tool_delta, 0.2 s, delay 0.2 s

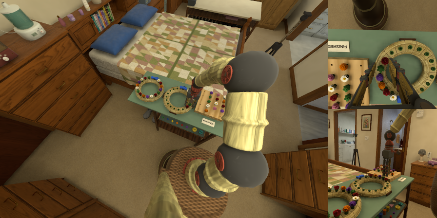R 219 811 452, 0 100 -1, -94 0 33, 42. Base. Camera 1717, 0 89 45, 100 0 0

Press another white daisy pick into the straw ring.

R470432500500500500500 B500500500
